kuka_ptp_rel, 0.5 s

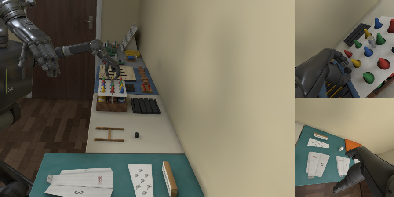R joints 143 63 -82 104 -86 108 -131, 399 -320 435, 0 0 -100, 99 -15 0, 96, tips 15 -12 123, 21 106 124, 4 106 125, -13 107 122, -28 104 102. L joints 136 114 -111 104 81 -67 -4, 359 589 128, 5 0 -100, -99 -8 -5, 29, tips 15 -24 124, 24 -69 126, 6 -68 125, -10 -41 64, -22 -40 58. Torso joints 213. Base. Camera 819 -1018 680, -12 92 -38, 98 17 10

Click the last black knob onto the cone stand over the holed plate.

R: PTP_REL {A1 0.10, A2 -0.08, A3 0.05, A4 -0.12, A5 0.02, A6 0.09, A7 -0.03}
L: PTP_REL {A1 1.91, A2 -3.46, A3 5.59, A4 -0.10, A5 1.37, A6 -7.38, A7 2.55}
L: GRIP(29.8)
L: SET_ring({ring_x 0.0, ring_y -0.9, ring_z 0.1})
L: SET_little({little_x 0.7, little_y 1.1, little_z 1.5})
